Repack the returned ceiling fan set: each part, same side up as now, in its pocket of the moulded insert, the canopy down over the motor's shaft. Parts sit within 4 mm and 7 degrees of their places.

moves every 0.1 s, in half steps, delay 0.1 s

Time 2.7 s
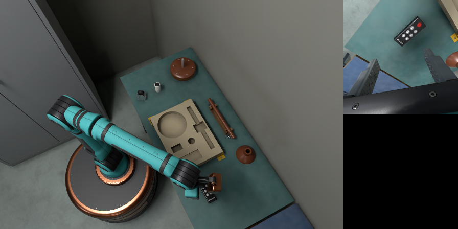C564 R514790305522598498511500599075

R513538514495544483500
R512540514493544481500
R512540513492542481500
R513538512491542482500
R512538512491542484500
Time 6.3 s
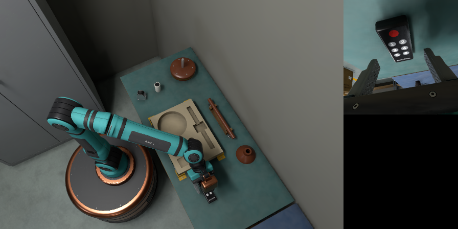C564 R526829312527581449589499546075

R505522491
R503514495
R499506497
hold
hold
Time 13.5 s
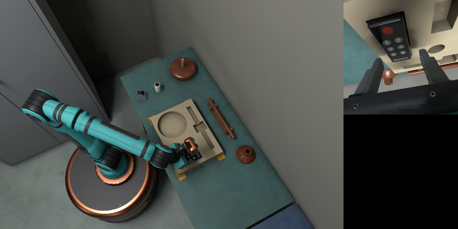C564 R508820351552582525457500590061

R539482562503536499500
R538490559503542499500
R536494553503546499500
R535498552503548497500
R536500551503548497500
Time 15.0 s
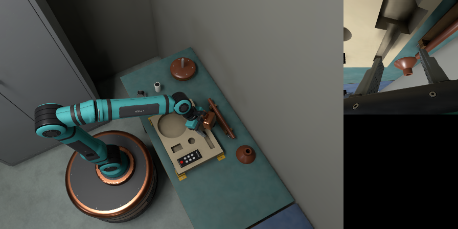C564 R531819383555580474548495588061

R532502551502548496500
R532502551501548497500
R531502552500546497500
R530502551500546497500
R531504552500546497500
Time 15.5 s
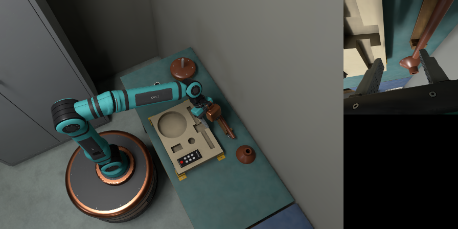C564 R538820394545579458574493567061

R535504561500542497500
R540504567500536497500
R538504563499524497500
R531502550
R518500530500504500500
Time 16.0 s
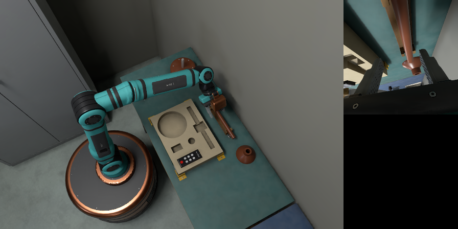C564 R546821407535578448589491546061

hold
hold
hold
hold
R503508495500500500489
R505522489
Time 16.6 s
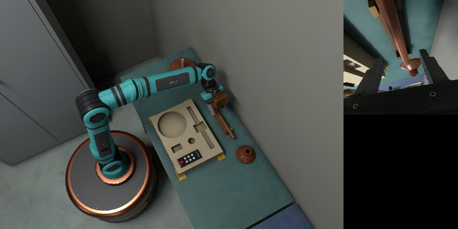C564 R547821409534578447589492545061

R511538483
R513548478
R513546478
R511540479
R508530484
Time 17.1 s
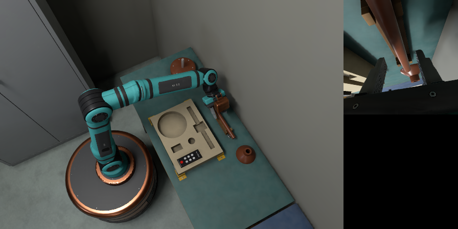C564 R550829406534578447589492545050

R506522487
hold
R500506496
hold
hold
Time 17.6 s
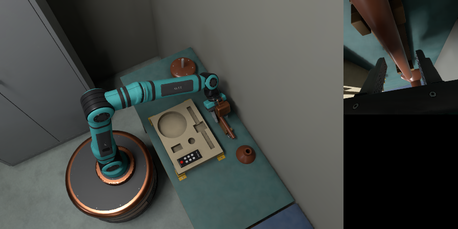C564 R551834404534578447589492545050

hold
R498498499500500500460
R498498499500500500460
R498498499500500500465
hold
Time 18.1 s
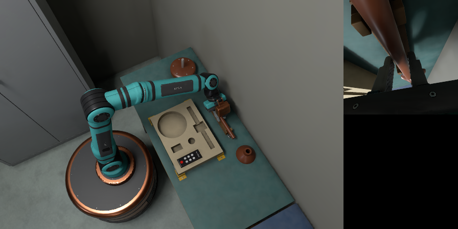C564 R551834404534578447589492545019

R498494499
R498484499
R496468500
R490452497
R479440492
R457440478
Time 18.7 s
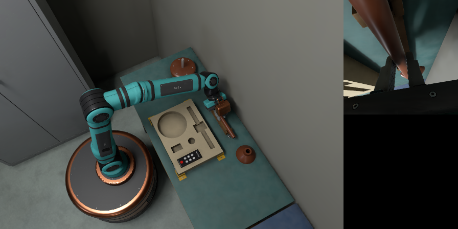C564 R551830404534578447589492545019

R432448466
R407464453
R393478446
R393492446
R404504451
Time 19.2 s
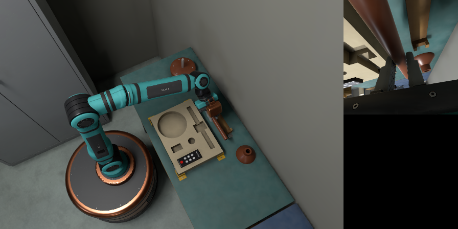C564 R537821397534578447589491545019

R429514464
R452520476
R474514489
R487508495
hold
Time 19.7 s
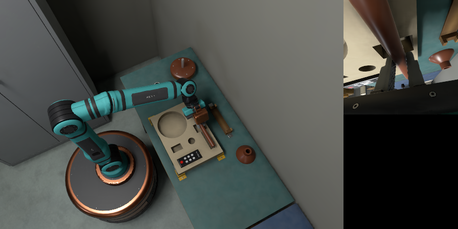C564 R523824389534578447589492545019

hold
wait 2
R498502499
R498506499
R498510499
R498512499
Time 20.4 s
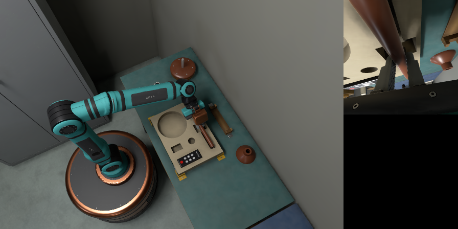C564 R522825389534578447589492545019

R498512499
R498512499
R497512501
R497512501
R497512501
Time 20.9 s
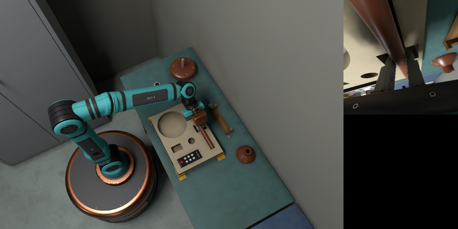C564 R522828389534578447589492545019

R498512499
R498508499
R498504499
hold
hold
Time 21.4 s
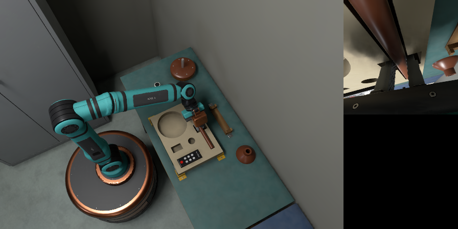C564 R522831389534578447589492545019

R500500500500500500510
R500500500500500500506
R498496499
R496482500
R492466503
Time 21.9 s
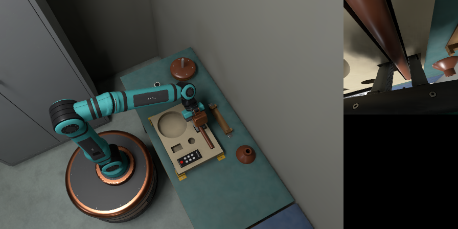C564 R522831389534578447589492545025

R487448509
R479438516500498500500
R464440531500490500500
R449450544500482500500
R446464551500470500500
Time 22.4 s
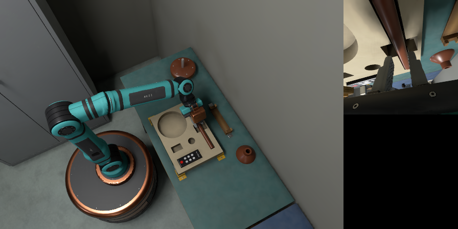C564 R519822392534578448588492546025

R449476550501460503500
R456488545501456503500
R460492543500454503500
R462494541499454502500
R461496543499452501500
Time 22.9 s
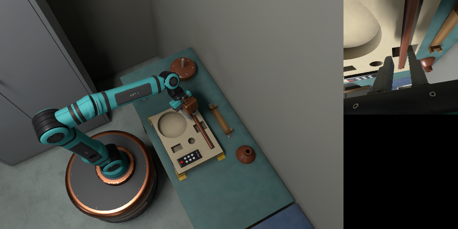C564 R510817402546578458574493567025

R459496541501452501500
R459498542501452502500
R459498542501454502500
R461498543498454501500
R460498544498452501500
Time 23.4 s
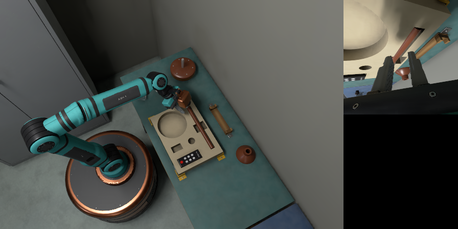C564 R502817411557579475547494588025

R460498542498452501500
R456498542501452502500
R456500542501454502500
R456498542500454502500
R456500543500452500500
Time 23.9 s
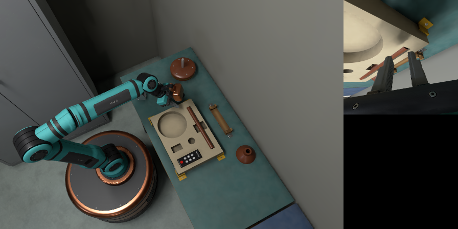C564 R493817420561579494515496599025

R456498544500452500500
R455498543500452500500
R455498544498454502500
R454498543498452502500
R455500542498452502500
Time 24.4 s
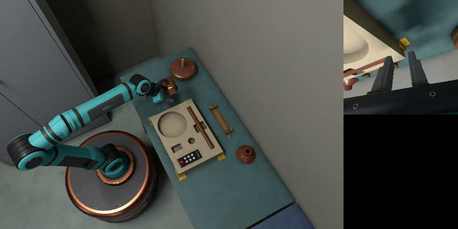C564 R484817429560579513481497598025

R454498542500452500500
R454498541500454500500
R454498543500454500500
R452500543500452500500
R449500544500452500500
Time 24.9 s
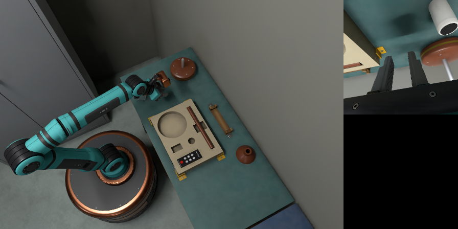C564 R475817438552580531450499586025

R442498550500456500500
R436498556499462502500
R441498552499474501500
R451500541
R469498526
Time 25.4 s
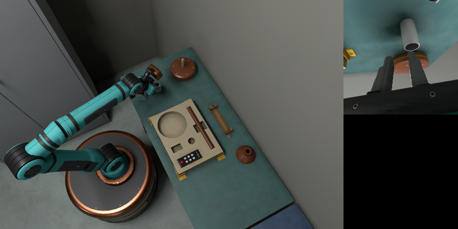C564 R464817448541580544427500568025

hold
hold
hold
hold
R500504500500500500537
R503508500
